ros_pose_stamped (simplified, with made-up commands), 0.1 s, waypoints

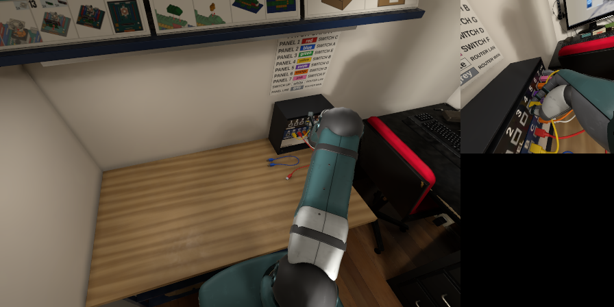R 703 -432 1026, 86 9 -50, 4 -99 -11, 0, tips 11 36 124, 16 58 127, 6 45 63. Base. Head -15 49. Camera 12 151 1725, 64 -17 -75, -26 -97 0
pose: {position: {x: 0.7032, y: -0.4320, z: 1.0261}, orientation: {x: -0.865, y: 0.009, z: -0.499, w: 0.056}}
gripper: {position: 0.0003}
thumb: {thumb_x: 0.0113, thumb_y: 0.0359, thumb_z: 0.1240}
index: {index_x: 0.0156, index_y: 0.0577, index_z: 0.1268}
middle: {middle_x: 0.0064, middle_y: 0.0447, middle_z: 0.0627}
base: {forward: 0.0000, left: 0.0000, turn_left: 0.000}
head: {pan: -0.259, tilt: 0.850}

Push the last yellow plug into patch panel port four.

pose: {position: {x: 0.7172, y: -0.4256, z: 1.0241}, orientation: {x: -0.864, y: 0.002, z: -0.501, w: 0.057}}
thumb: {thumb_x: 0.0196, thumb_y: 0.0698, thumb_z: 0.1076}
index: {index_x: 0.0237, index_y: 0.0191, index_z: 0.1056}
middle: {middle_x: 0.0063, middle_y: 0.0447, middle_z: 0.0624}
